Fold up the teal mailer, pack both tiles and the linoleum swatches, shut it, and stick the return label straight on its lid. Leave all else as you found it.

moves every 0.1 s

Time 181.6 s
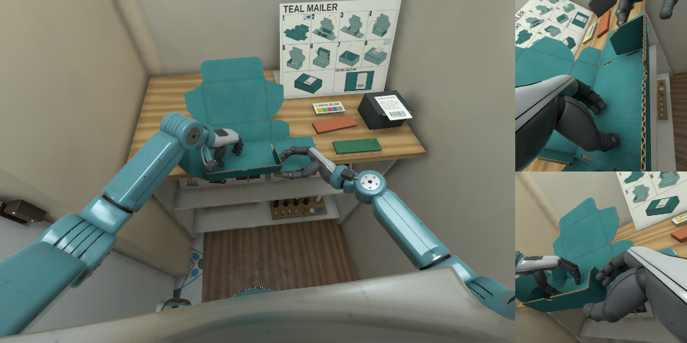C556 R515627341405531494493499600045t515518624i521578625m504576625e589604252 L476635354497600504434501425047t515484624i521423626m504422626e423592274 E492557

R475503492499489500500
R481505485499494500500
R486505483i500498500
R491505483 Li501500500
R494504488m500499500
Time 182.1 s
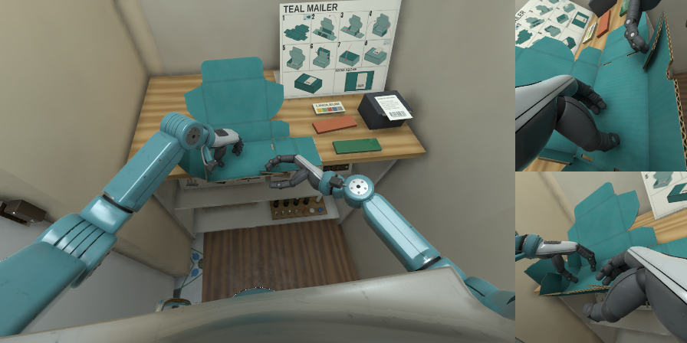C556 R508629333406531486486500599045t515517624i522577625m504578625e587605252 L476635354497600504434501425047t515484624i521422625m504422626e423592274 E492557

R498504502m500498500 Lt502502501
R501503517500499500500i500499500 Li500501500
R504502526 Li500501500
R504501527
R504501527 Lt501503500
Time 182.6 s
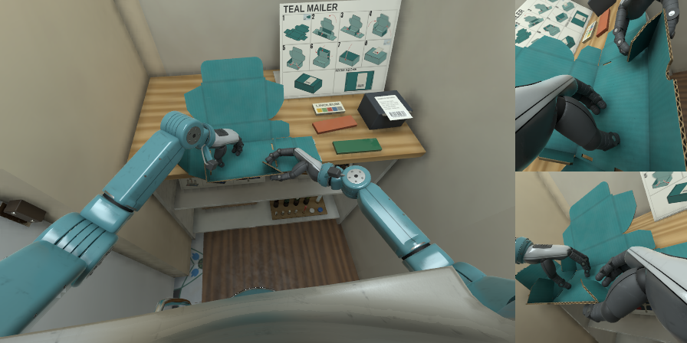C556 R508630340406531486485500599044t515517624i521576625m504576625e584606258 L476635354497600503434500425047t515484625i522422625m504422626e423592275 E492557

R506501525
R518501515
R531500506500502500500 Li499501500
R536500510500505499500t501504500m500501500 Lm500500499
R533500521500509499500
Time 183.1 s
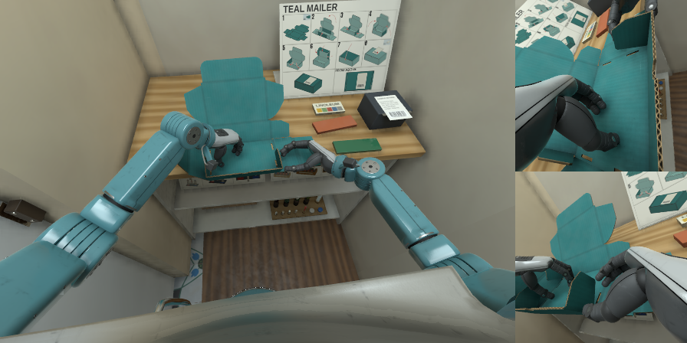C556 R521630350406531490490500599044t515517624i521576625m504576625e585604262 L476635354497600503434500425047t515484624i521422625m504422625e423592275 E492557

R529500532500513498500t500501500
R526500538500515498500 L496512497
R523500541500516498500 Li500501501m500500501
R520500543500515499500
R511500545500513499500
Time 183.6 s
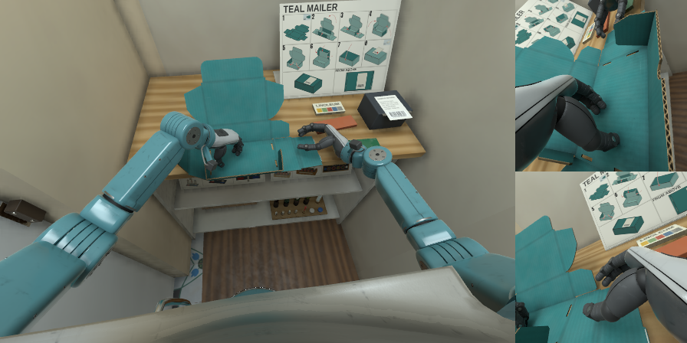C556 R534629371407533515515500599044t515518624i521576625m504577625e584602269 L476635354497600503433501425047t515484624i521422625m504422626e423592275 E492557

R502501547500511499500
R496502548499510499500
R495502549499509499500 Li500502500
R493502549500509499500
R489502545500508499500
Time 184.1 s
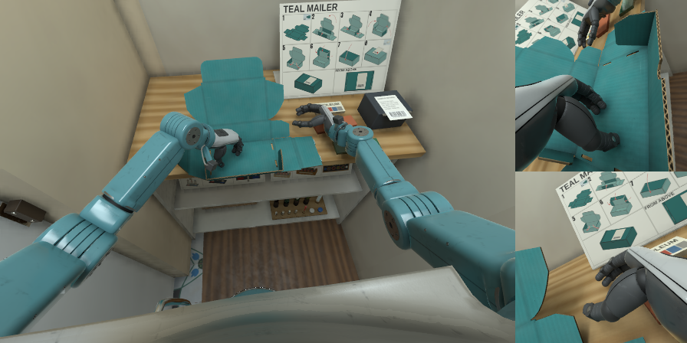C556 R532630396411534530532500595044t515518624i521576625m504577625e570595288 L476635353497600503433501425047t515484624i521422625m504422626e423592274 E492557

R477501527500504499500
R469501509500499499500
R478502501
hold
hold
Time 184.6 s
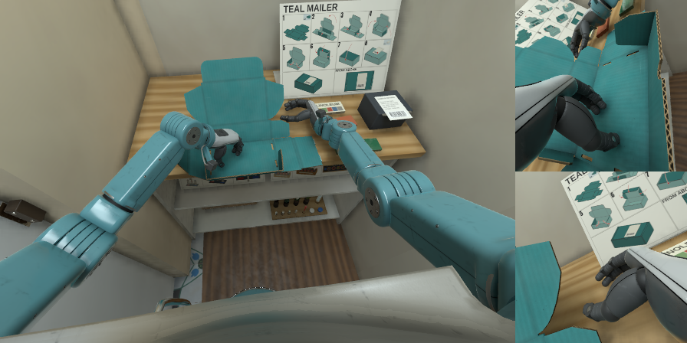C556 R523630400411534530532500595044t515518624i521576625m504577625e561590296 L476635354497600503433501425047t515484624i521422625m504422626e423592275 E492557

hold
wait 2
R499501489500495502500
R499501476500489503500
R499501470500487502500
R496500471500487502500t500499500e518511483
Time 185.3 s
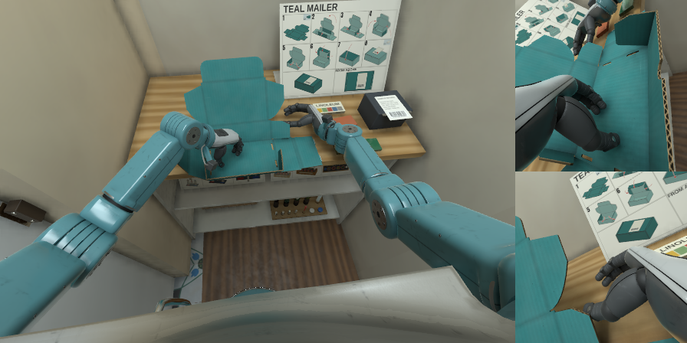C556 R522630392407532519520500598043t515518624i521576625m504577625e565594291 L476635354497600503433501425047t515484624i521422625m504422626e423592274 E492557

R490497474500487501500
R484494477500488501500
R478494482500491501500t500498500
R473496487500495500500
R470500495500498500500
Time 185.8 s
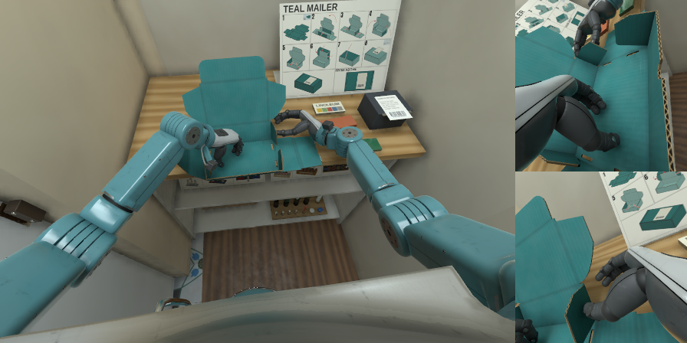C556 R513627380405531503503500600043t515519624i521576625m504577625e569597286 L476635353497600503433501425047t515484624i521422625m504422626e423592274 E492557

R471503503t500497500
R475505510 Lt502503501
R480506513t501498500
R485506515t501499500
R489504514t501500500
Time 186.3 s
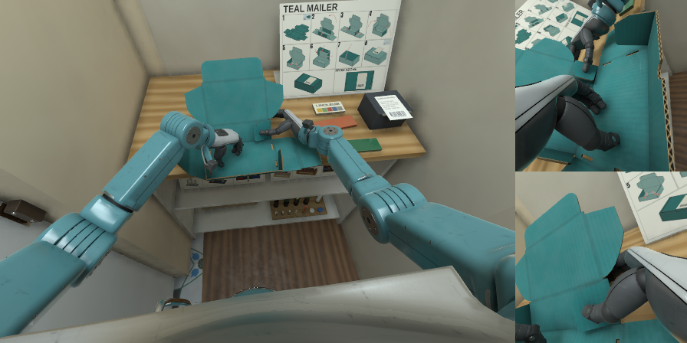C556 R502629384405530502502500600047t515515624i521576625m504577625e559593293 L476635354497600503433500425047t515484625i521422625m504422626e423592275 E492557

R493503509t500504500i500498500m500499500
Rt500509500i499496500m500498500 Li500502501
R499501501t500510499i499496499 Lt501503500i501502501
Rt500510499m500498500
Rt500508499
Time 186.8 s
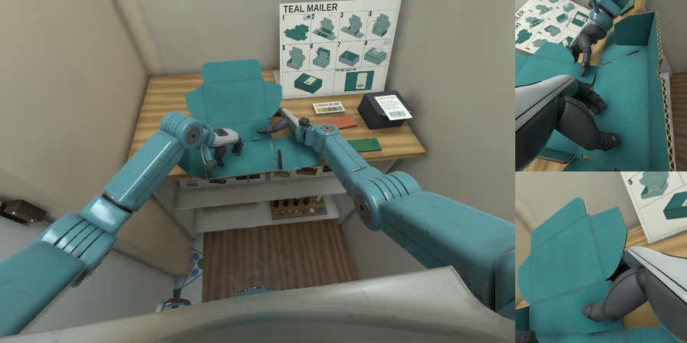C556 R500630386405531502502500600042t515517624i520572624m504575625e556591296 L476635354497600504434501425047t516485625i521422626m504422626e423592275 E492557

Rt500506500 L497513497
R501500497501499500500t500505500i501501501m500501500 Li500502500
R505500488501496500500t500502500i501503501m500502500
R508500480500493500500t500498500i500505501m500504500
R510500477500492500500t499496500i500505500 Lt500501500
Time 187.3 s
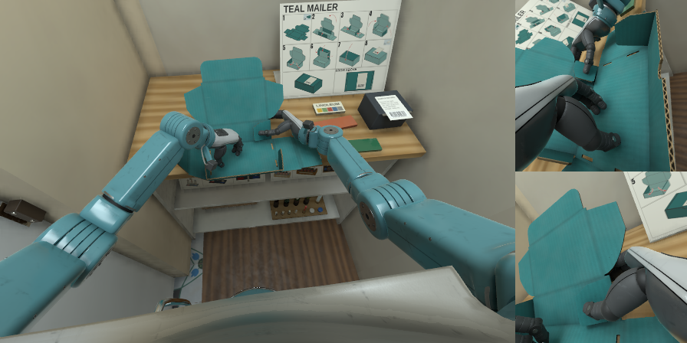C556 R502629381405530497497500600042t516519624i521575625m504576625e560594292 L476635354497600503434501425048t516485625i521423626m504422626e423592274 E492557

R510500476500492500500t499496500i500504500 Li500501500
R509500476500492500500
R512500484500494500500t500499500i500501500
R520500498i500498500 Li500501500
R527501507500498500500i500497500 Lt500501500
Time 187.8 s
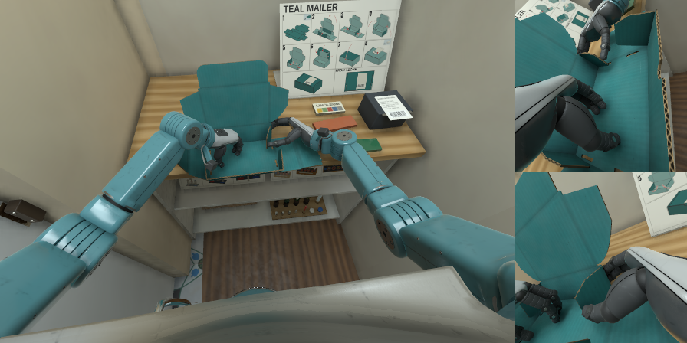C556 R509629372406531486486500599050t515515624i521581625m504578625e568597287 L476635354497600503434501425047t516485624i521422626m504422626e423592275 E492557

R530503508501497500500i500497500
R529505500503495499500i500497500 Li500501500
R528509489504492498500i500499500
R522509486504493498500 Lt499500500
R510505492502496499500
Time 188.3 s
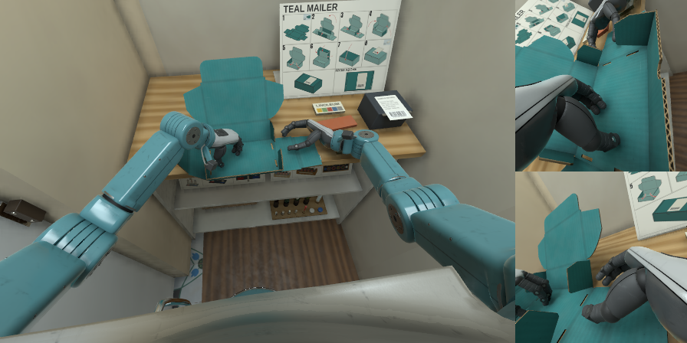C556 R523632370408533480477496597048t515515624i521578625m504578625e573593291 L476635354497600503434501425048t515485624i521422625m504422626e423592275 E492557

R502502499
Li501502500
R499501501
Lm500500499
Lt499500500
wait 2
R500501501 Lt499499500
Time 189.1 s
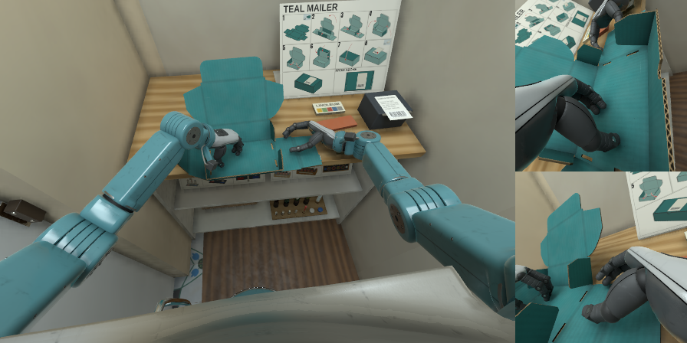C556 R524632369408534478475495597048t515515624i521578625m504578625e573593291 L476635354497600503434500425048t515485624i521422625m504422625e423592275 E492557

R500502501
hold
Lm500500501
hold
Lt499499501
Ri500501500
Rt500494500i500509499m500504500
Rt499477499i500526495m500518498
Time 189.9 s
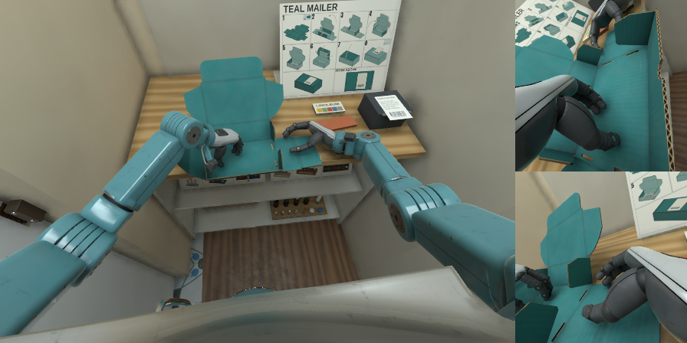C556 R524633369408534478475495597051t515514625i521580625m504579625e573593291 L476635354497600503434500425047t515484625i521422625m504422626e423592275 E492557

Rt499462493i500540489m500531495 Li500503501
Rt500460485i500536486m500543485
Rt500471484i500526486m500532487 Lt498499500
Rt500484487i500513491 Lt498499499
Rt501494493m500509494
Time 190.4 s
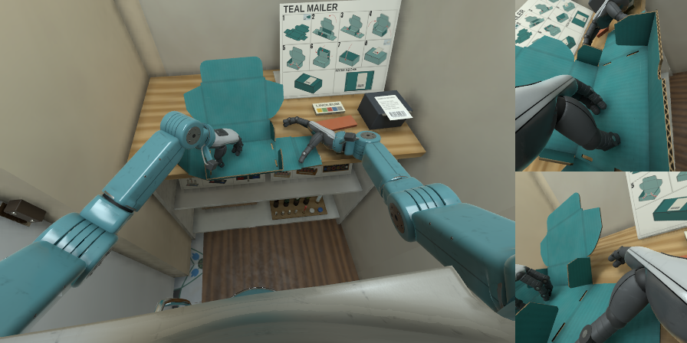C556 R524633369408534478475495597096t514466609i521627609m504626611e573593291 L476635354497600503434500425047t515484625i521422626m504422626e423592275 E492557

Rt501497497
R498501500m500503498
R487504497500498500500 Lt500499500i501502500
R475507495500495500500i500501500
R470506495500493500500
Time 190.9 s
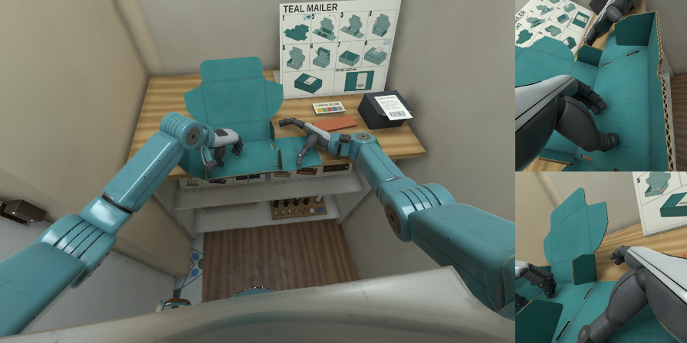C556 R519634367409534475472495596096t515463606i521630607m504631608e570593292 L476635354498600504434501425047t514484624i521422626m504422626e423593274 E492557

R474504496500493500500
R481502492 Li500502500
R488502487500498499500
R493502482500502499500e514522469
R495501481500506500500
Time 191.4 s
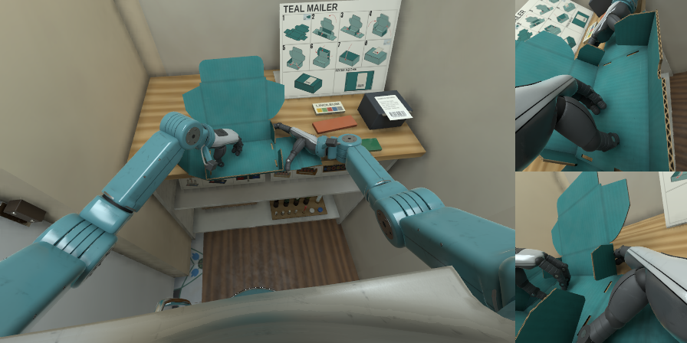C556 R510635363411535470466495594096t515463606i521631606m504631608e568596288 L476635354497600503434501425047t514484624i521422625m504422626e423592274 E492557

R492501484499512501500i500497501 Lt501500500
R490500490499515501500i500496502
R492495496497510505500i500495503
R495490500495503509500t500501500 Li500501500
R496487503493499512500
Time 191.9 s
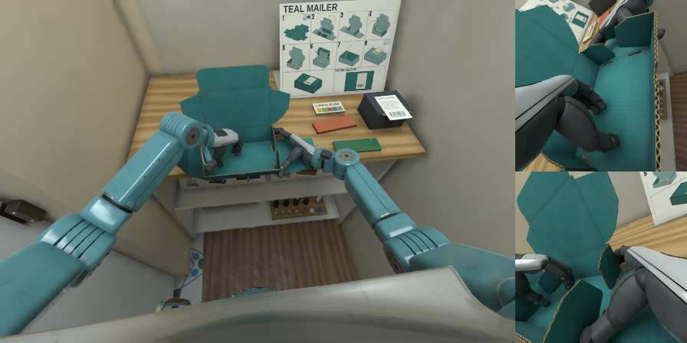C556 R507633357405528484483497598096t511463606i521629607m504631608e571604274 L476635354497600503434501425047t514485624i521425625m504422626e423592274 E492557

R496487503493498513500 Li500499500
R496491502494499514500t507501501 Lt502498500i500498500
R496495502496500514500
R497498502497500513500t508501502 Lt503497501i500497501m500499500
R497499502497500511500t508501502
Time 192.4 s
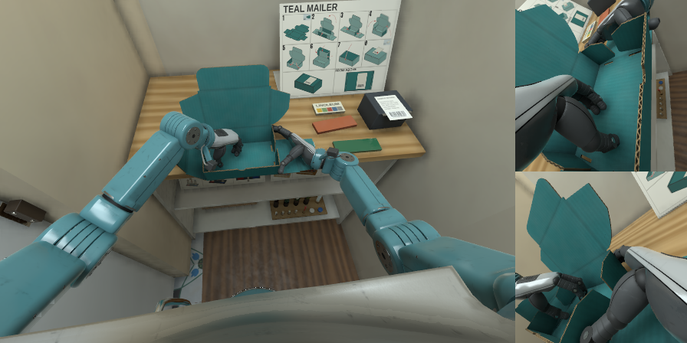C556 R507628358402504480480501598096t513463605i521629607m504631608e566603278 L475635354497600503434500425047t514485624i521424625m504422625e423592275 E492557

R497501502497501511500i501500501 Li500497501
R496503501498501512500 Li500497501
R496505499499500510500t504501501 Lt504498500
R495506498 Li501497501
Rt502502501 Li501496501
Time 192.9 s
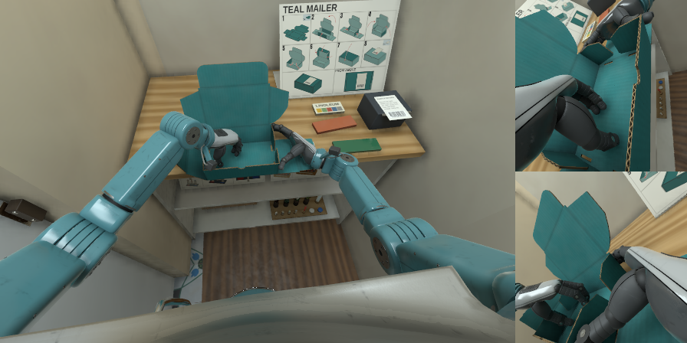C556 R507627359402499482482504598096t517463606i522629608m504631608e565603279 L475635354496600503433500425046t514484625i521424625m504422625e423592275 E492557

hold
Lt504498500
Rt499506506i499499501m500494505 L500511499t505502500i500492501m500498500
Rt498512510m500488509 L501507500
Rt498513510m500488510 L502503502t504503500i500491501
Rt499508507m500491507 L503499503498499501500t500502500i501490500
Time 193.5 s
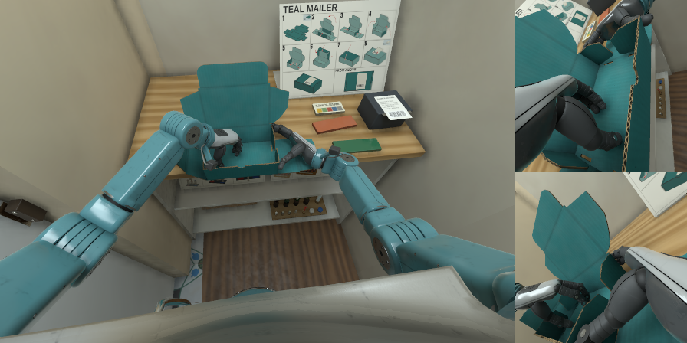C556 R507627359402499482482504598096t516465608i521629608m504623615e566603279 L476634354496600503434499425050t519485625i521422626m504420625e423592275 E492557

Rt499504502i500496503m500500499 L503487503t497501500i501491500
L501470501
Ri500496502m500501497 L498457499500499500500i500503500
L493455496500498500500t499500500i500506500
L485462492500494499500
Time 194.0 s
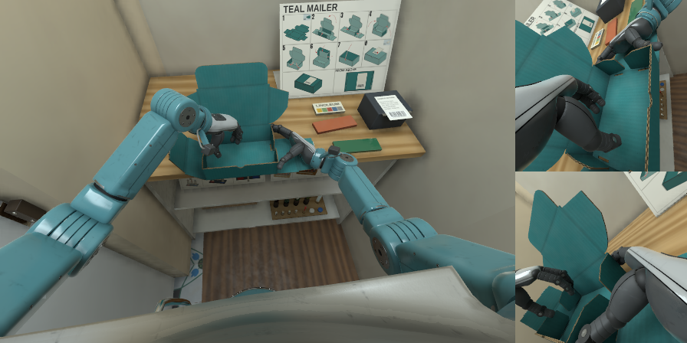C556 R507627359402498482482504598096t516465608i521625610m504623614e565603278 L475619353496600502435499424053t516487625i521417626m504420625e421589278 E492557

L474473487499488499500
L466481483499484499500
L464483483499483499500
L463484483499483499500
L463484482499483499500
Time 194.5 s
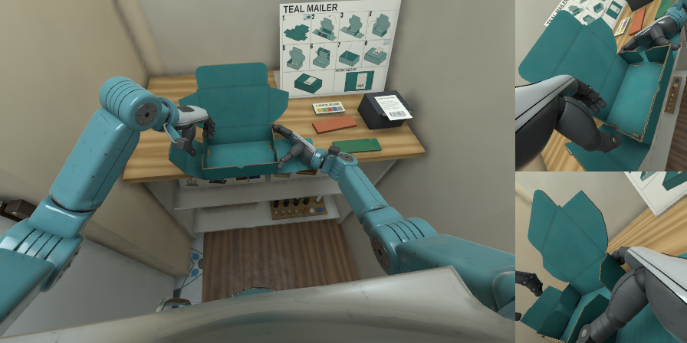C556 R507627359402498482482504598096t516465608i521625610m504623614e565603278 L459606344498600501458500409052t516487625i522419626m504420625e410590271 E492557

L463484482499483498500
L464484483499483498500
L472488487500487499500
L486495494
L496500500
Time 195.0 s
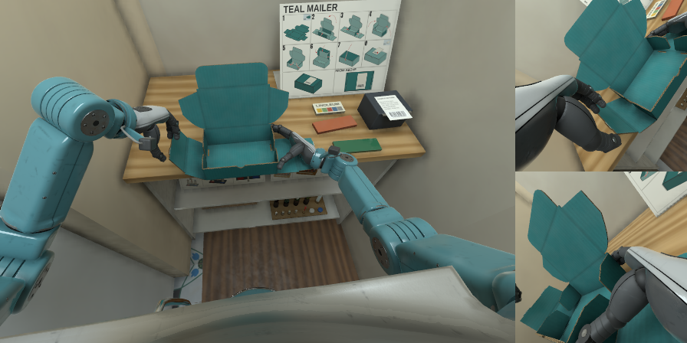C556 R507627359402498482481504598096t516465608i521625610m504623614e565603279 L444599336500600501480501402052t516487625i522419626m504420625e402591264 E492557

hold
L500501502499500500500
hold
Ri502497503m500497503
Ri503497503
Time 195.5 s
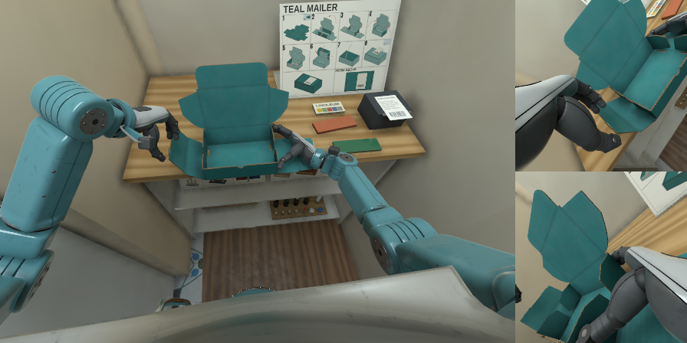C556 R507627359402498482482504598096t516465608i522625611m504623614e565603278 L444599336500600500480500402052t516487625i522419626m504420625e402591264 E492557

hold
Rm499497503
hold
Rm498497503
Rm499497503
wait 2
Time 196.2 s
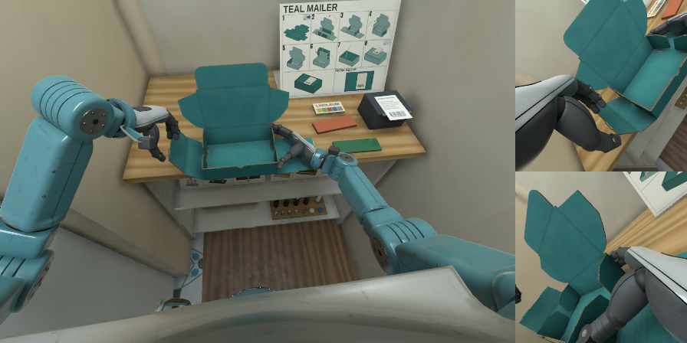C556 R507627359402498482482504598096t515465608i524624612m503620620e565603278 L444599336500600500480500402052t516487625i522419626m504420625e402591264 E492557

hold
Le506504500
Le520513499
Le531519498
Le537519498
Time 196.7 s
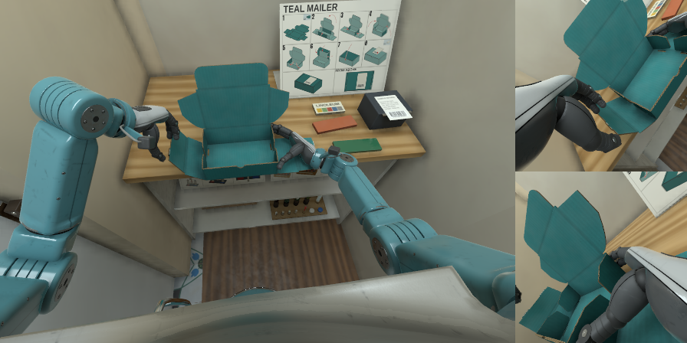C556 R507627359402498482482504598096t515465608i524624612m503620620e565603278 L444599336501600500480500402052t516487625i522419626m504420625e409595264 E492557

Le539516499
Le539513499
Le540510500
Le534507501
hold
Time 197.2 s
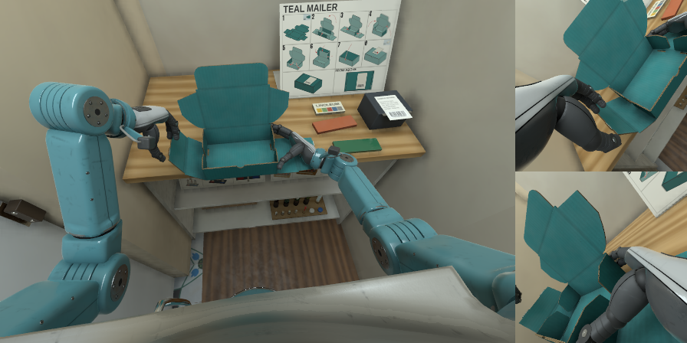C556 R507627359402498482482504598096t515465608i525623612m503620620e565603278 L444599336501600500480500402052t516487625i522419626m504420625e429601263 E492557

hold
hold
L486506501498496501500e486499497
L473513501496492501500e471497494
L474520501495493501500e469498491
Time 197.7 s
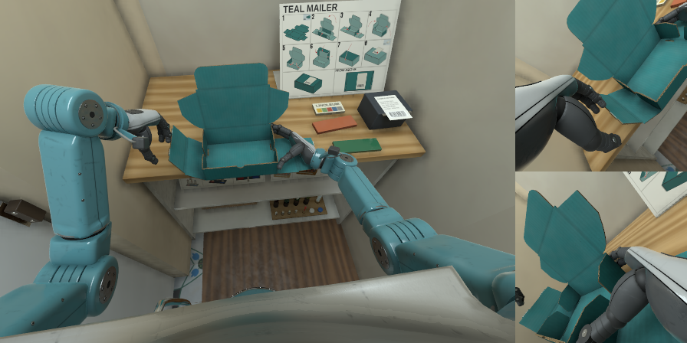C556 R507627359402498482482504598096t515465608i525623612m503620620e565603278 L437603336499600496487496401052t516487625i522419626m504420625e424601262 E492557

L485524501495495500500e477499491
L496526502495498500500e484499492
L502524503496501500500e492500495
L507515505497507501500
L510504507498513501500
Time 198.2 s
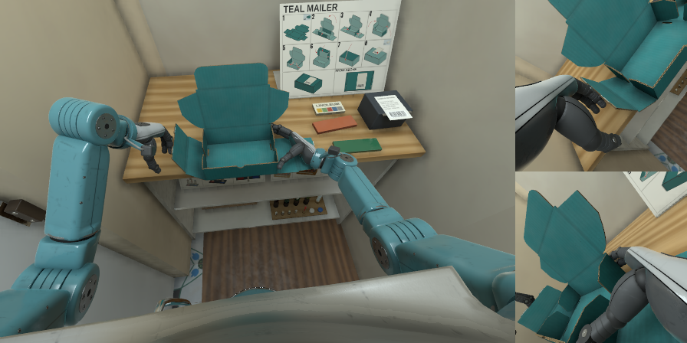C556 R507627359402498482482504598096t515465608i525623612m503620620e565603278 L437613336498599489484489402052t516487625i522419626m504420625e417601260 E492557

L512498509498517500500
L512497509498518500500i499501499
L511497509499518500500
L511496509499518500500
L509496509500518500500
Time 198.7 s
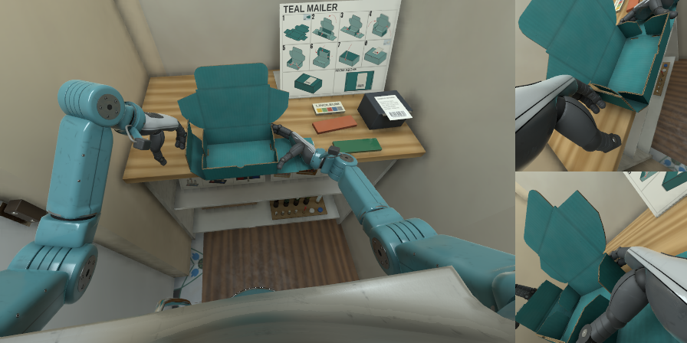C556 R507627359402498482482504598096t515465608i525623612m503620620e565603278 L443611340493599488453487413051t516487625i521421625m504420625e416596267 E492557

L509496508501518499500
L507497508501518499500
L507498508501517498500i501499501
L506499508502517498500
L506499507502518498500i501499500
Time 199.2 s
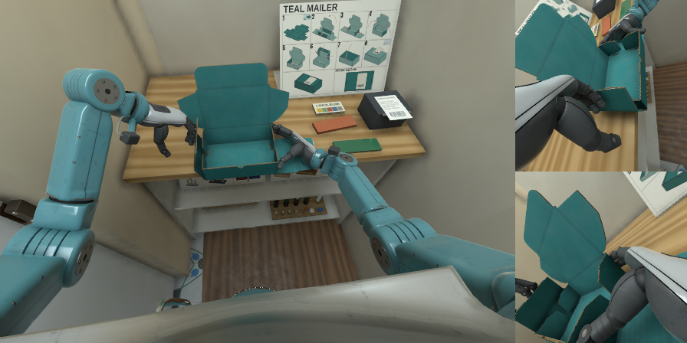C556 R507627359402498482482504598096t515465608i525623613m503620620e565603278 L447609344493600494427490432052t516487625i521420626m504420625e415592272 E492557

L506499507502518498500
L506500508502517497500
L505502509503516494500
L504504509503516491500i500499500
L503505508504516490500
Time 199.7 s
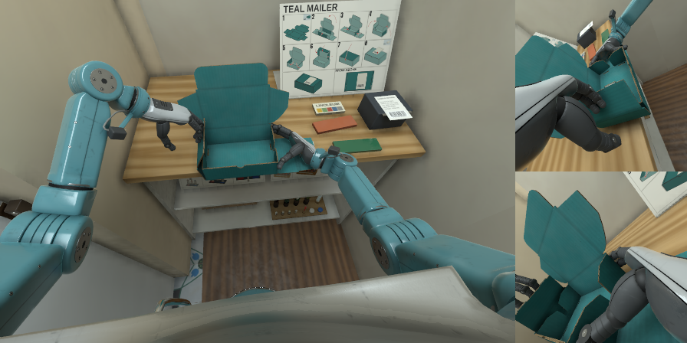C556 R507627359402498482482504598096t515465608i525623613m503620620e565603278 L450609348502600500410502457052t516487625i522419625m504420625e415588276 E492557

L504505509505515489500
L508506509504515489500m500499500
L513507509504514491500
L519511507502509495500e504494507
L521514505501504498500e502496504
